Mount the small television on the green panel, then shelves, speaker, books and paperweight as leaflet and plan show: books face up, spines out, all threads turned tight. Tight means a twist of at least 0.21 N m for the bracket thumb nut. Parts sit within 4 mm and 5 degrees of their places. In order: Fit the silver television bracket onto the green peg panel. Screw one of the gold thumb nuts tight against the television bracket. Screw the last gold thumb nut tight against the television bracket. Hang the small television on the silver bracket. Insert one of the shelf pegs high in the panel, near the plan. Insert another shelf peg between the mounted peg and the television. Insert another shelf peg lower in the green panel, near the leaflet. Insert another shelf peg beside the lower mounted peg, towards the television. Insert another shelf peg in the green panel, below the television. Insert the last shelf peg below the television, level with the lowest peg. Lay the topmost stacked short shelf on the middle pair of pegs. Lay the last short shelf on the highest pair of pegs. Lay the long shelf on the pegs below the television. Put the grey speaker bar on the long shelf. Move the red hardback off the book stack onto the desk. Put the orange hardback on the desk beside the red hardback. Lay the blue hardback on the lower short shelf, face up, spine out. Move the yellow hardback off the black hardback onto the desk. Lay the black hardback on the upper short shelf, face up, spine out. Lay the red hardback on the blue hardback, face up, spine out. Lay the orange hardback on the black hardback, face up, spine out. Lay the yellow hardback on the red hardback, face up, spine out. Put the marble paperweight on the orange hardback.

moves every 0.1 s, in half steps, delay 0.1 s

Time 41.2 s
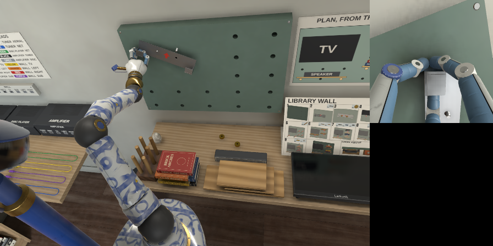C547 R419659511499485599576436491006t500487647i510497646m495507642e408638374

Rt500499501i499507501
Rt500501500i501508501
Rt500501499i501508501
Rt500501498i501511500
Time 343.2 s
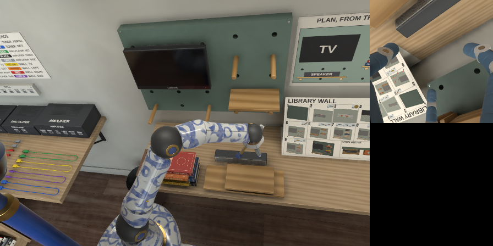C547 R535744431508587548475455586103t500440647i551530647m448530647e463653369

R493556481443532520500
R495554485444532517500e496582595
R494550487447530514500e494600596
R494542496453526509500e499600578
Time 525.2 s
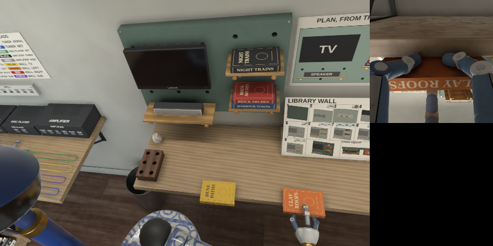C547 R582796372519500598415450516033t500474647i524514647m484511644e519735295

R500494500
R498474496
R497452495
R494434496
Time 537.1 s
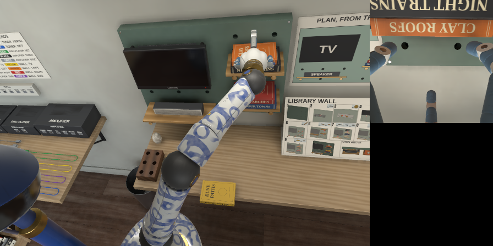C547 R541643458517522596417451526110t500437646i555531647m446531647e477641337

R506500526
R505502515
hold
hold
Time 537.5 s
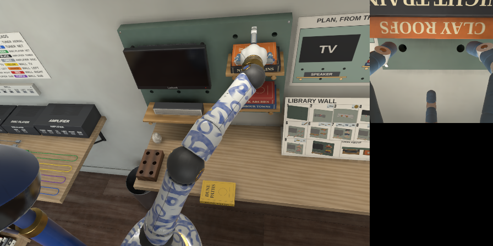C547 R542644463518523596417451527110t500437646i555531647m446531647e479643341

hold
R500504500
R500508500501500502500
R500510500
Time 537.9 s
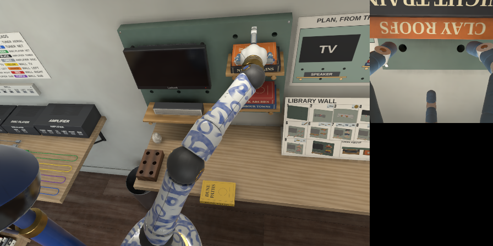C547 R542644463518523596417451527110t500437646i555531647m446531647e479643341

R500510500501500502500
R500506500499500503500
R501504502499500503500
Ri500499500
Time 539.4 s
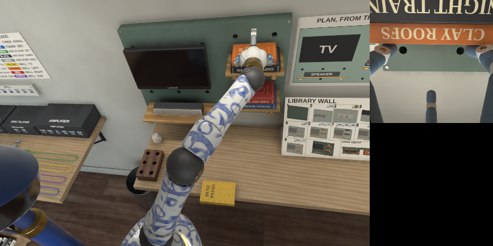C547 R542646463518522596417451527108t500438647i553532647m446531647e479643340

Ri504498500
Rt500496500
hold
Ri505499500
Ri505499500
Rt500496499
hold
R501506497i506499499
R500506496t500495499
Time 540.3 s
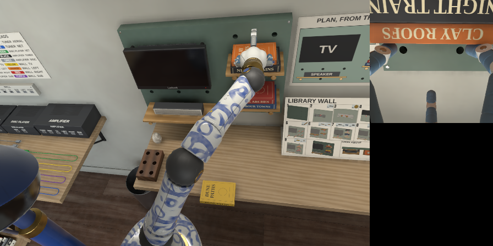C547 R541645462518522596417451527109t500438647i553532647m446531647e479643340

R502506495
R502506495
Ri506499499
Ri507499499
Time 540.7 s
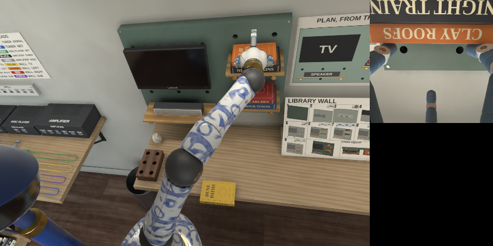C547 R541645462518522596417451527109t500437647i553532647m446531647e478642339

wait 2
R500498491i507498499
R499490478e494494483
R496490462
R492498451t500502501
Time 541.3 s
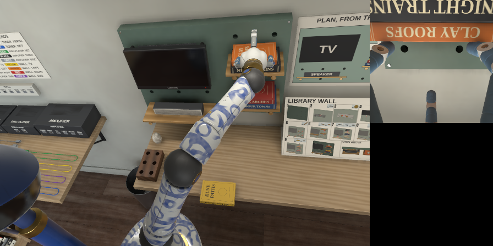C547 R541645459518522596417451527113t500434646i557530646m446531647e478642338

R490516454494498501500t500504501i497501501
R491534467487498501500i495502501
R496550486484500503500t500502500
R500558500482500504500
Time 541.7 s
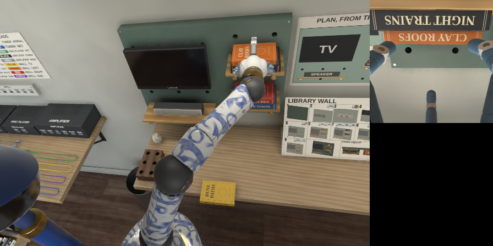C547 R539648450518526595417452529112t500436647i557531646m446531647e472639332

R499556507482500504500
R500550509486500502500
R501540511492500502500
R501532513496500500500
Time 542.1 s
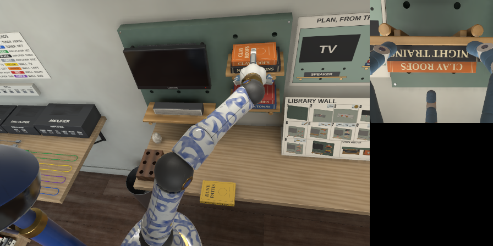C547 R539660451517538591418453535110t500437647i555532647m446531647e473639334

R501526513
R501522513498500501500
R501514506
R501504502
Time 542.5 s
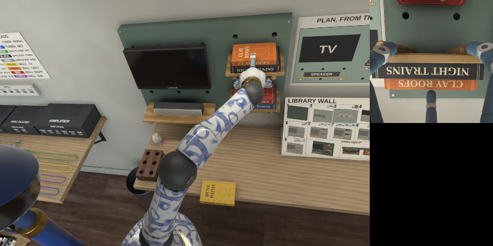C547 R539666454517540590419454535110t500437647i555532647m446531647e475640336

hold
hold
R514498498
R526498494e522510499
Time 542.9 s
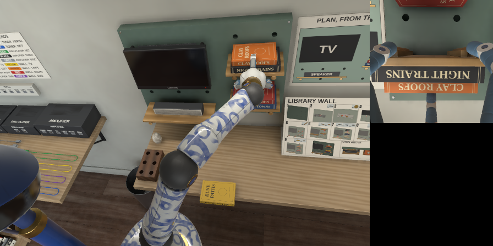C547 R540667454517540590419454536110t500437647i555532647m446531647e475641336

R529500495
R524498495
R512502497
R505506497
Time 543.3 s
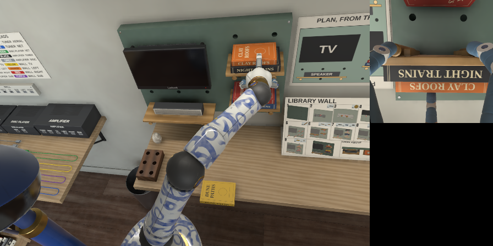C547 R545667453517540590419454535110t500437647i555532647m446531647e479643337

R500506500
R500506500
R500504500
hold
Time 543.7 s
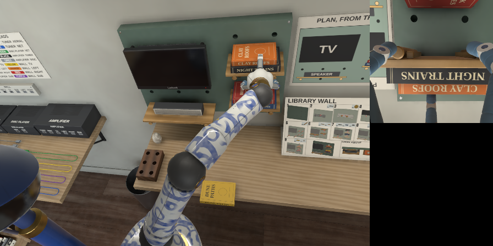C547 R546668453517540590419454536111t500437647i555532647m444532646e480643336

hold
R501502502m503499501
R501504502
R500506500m503498501
Rm504498501
R500504500m505497501
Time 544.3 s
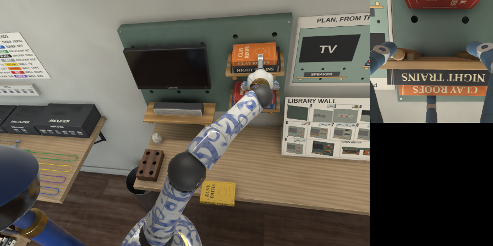C547 R546668453517539590419454535113t500437647i555532647m443533646e480643336

R499504498
R501504497m506496501
R501502497m507495501
R502502495m508495501
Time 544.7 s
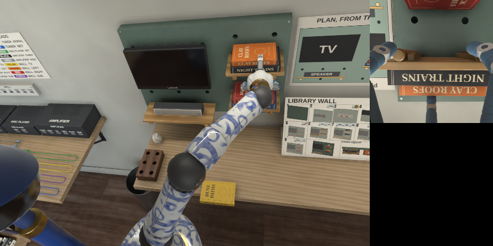C547 R546669453517539590419454535113t500437647i555532647m442534646e480643336

Rm509494501
hold
Rm510494501
Rm511493501
hold
Rm511492501
Rm512492501
hold
R505504496m513492501
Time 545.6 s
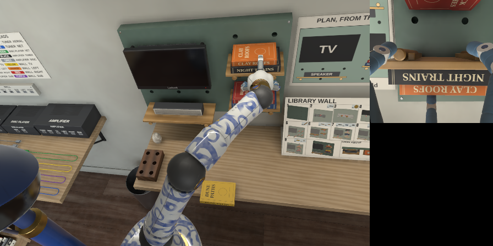C547 R546668452517540590419454535113t500437647i555532647m443533646e480643336

R506504493
R506504493m514491501
R506504493m514490501
R506504493
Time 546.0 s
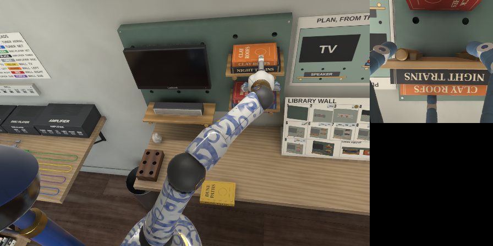C547 R546668451517539590418454535112t500437647i555532647m444534646e480643335

R506504493m514489501
hold
Rm514488501
R504506498
Rm515488500
hold
Rm515487500
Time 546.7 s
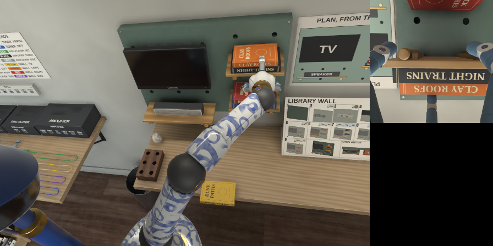C547 R547668450517539590418454535112t500437647i555532647m445533646e480643335

hold
R501506502
R501504506m515487501
R502494504
R504486500m515488501
R520486495500498500500
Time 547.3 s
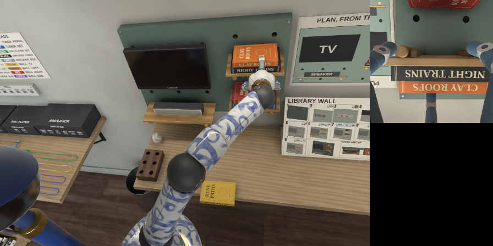C547 R547667451517539590418454535108t500437647i555532647m449529647e480643335

R540490490500494500500m509492500
R562496486503490501500m505495500
R577502486503488501500m501497500
R583508483504488500500m498499500
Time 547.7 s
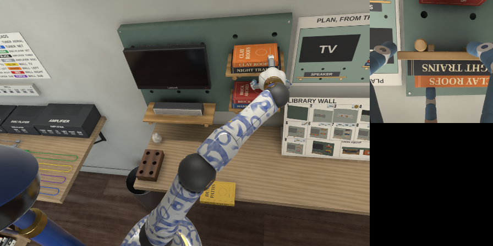C547 R556665449512538592416454530102t500437647i555532647m456524647e486646337

R575516485504490500500m496501500
R547534491m495504500
R515550499m493507500
R502548508m493506499
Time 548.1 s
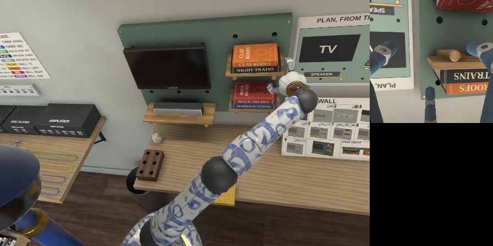C547 R569670447506537593415453524105t500437647i555532647m451526647e499657341

R501540515500500500500m495504499
R502524523
R502510528
R501502530500500500500
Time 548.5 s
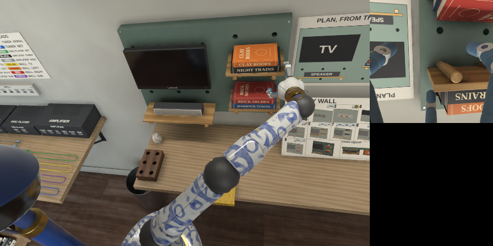C547 R569678451506536593415453524110t500437647i555532647m446531647e501659341

R501502530m500501500
R501502517
hold
hold
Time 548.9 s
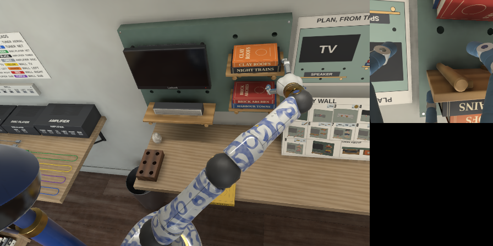C547 R569678455506536593415453524110t500437647i555532647m446531647e502662346

hold
R496498502
R492496502
R490496502
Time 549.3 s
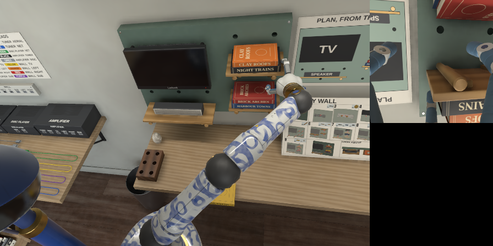C547 R569678455506536593415453524110t500437647i555532647m446532647e502662346

R492498502
R494498501
R494498501
hold
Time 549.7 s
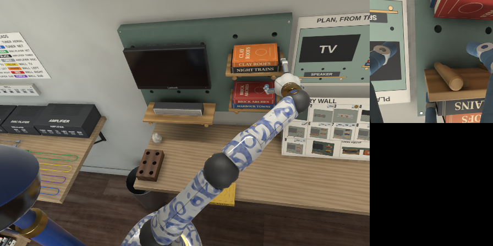C547 R567677456506536593415453524110t500437647i555532647m445530647e501660345

hold
R498500501m501503500
hold
Rm501504500
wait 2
R496500502m501505500
R494500501m502505500
R494498501
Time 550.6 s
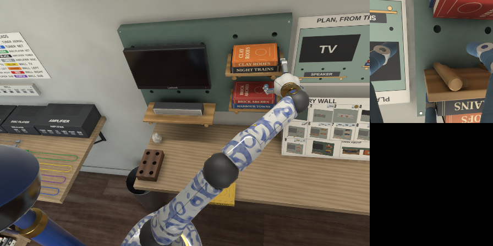C547 R567678456506536593415453524111t500437647i555532647m445530647e500660345

R494498501
hold
hold
Rm501505500
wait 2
R504500500
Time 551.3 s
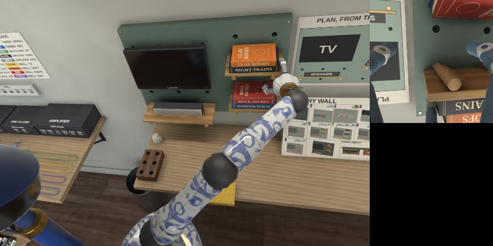C547 R566677456506536593415453524111t500437647i555532647m445532647e500659345

R512498497
R508496483
R499494465m500501500
R493492448m499497500e490478454
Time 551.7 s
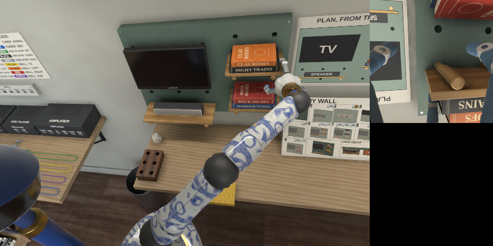C547 R567677454506536593415453524111t500437647i555532647m447535647e500660345

R490490441m499496500e484474448
R479490446500500500500
R463488458500502500500
R445490482500506500500
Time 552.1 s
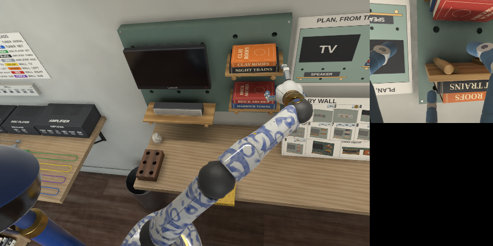C547 R565675443507536593415453524111t500437647i555532647m445532647e496654334

R430490502500508500500
R426492512500508500500
R428492512499506498500
R436494510499506498500e446472492
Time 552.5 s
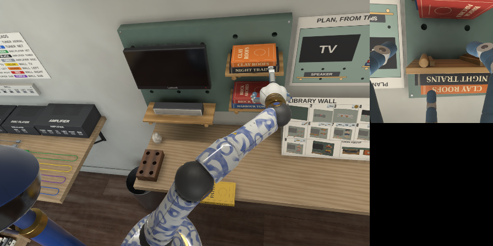C547 R551673442512535593417453529111t500437647i555532647m445532647e483644330

R445494510498506501500
R459496512498504501500
R473498517500502500500
R490498520
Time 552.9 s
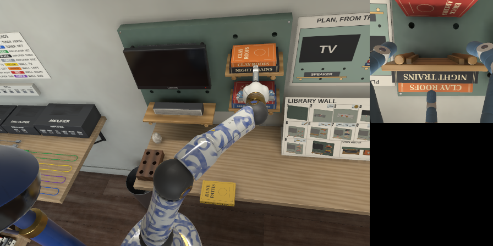C547 R539672444517536592418454533111t500437647i555532647m445532647e472639329

R499500521
R502500514
hold
hold
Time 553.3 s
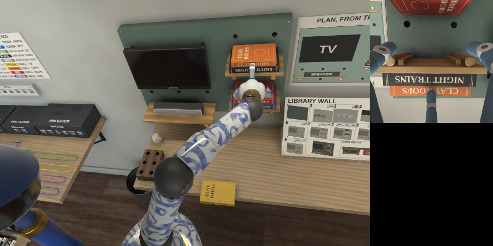C547 R538672448517536592418454533111t500437647i555532647m445532647e473639331

hold
R501500502
R502500504
R503500505
R503500505
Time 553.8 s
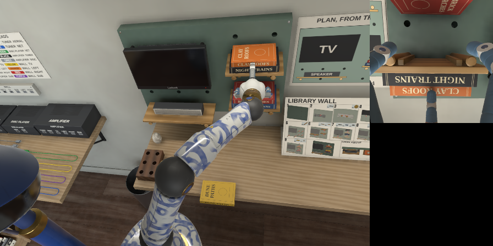C547 R538672448517535592418454533110t500437647i555532647m446532647e473639331

R500500504
hold
Rm499500500
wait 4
R501500502
hold
hold
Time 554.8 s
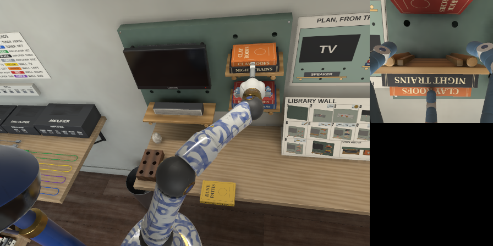C547 R539672449517535592418454533110t500437647i555532647m446531647e474639331

hold
R494500474t500505500i495497500m504498500
R489498443t500511500i490495500m509495500
R483490422t500511500i490494500m510494500
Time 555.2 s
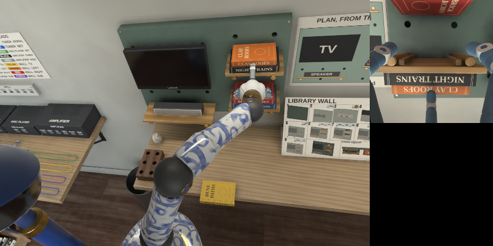C547 R538672445517535592418454533106t500440647i553530647m447530647e472639330

R482486415t500508500i490494500m510494500
R483494417t500504500i490494500m510494500
R484502424t500503500i490494500m510494500
R488508437t500505500i490494500m510494500
